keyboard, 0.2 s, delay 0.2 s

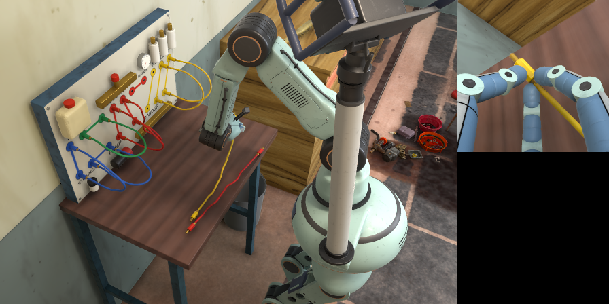R 23 1008 1186, 24 50 83, 18 82 -54, 9, tips 0 -16 146, 9 5 147, -11 5 147. Base. Camera 1948, 0 70 72, 100 -1 0

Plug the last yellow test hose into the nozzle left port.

> a29 r21 w6 i3 q9 l8 x9 index -2 -1 0
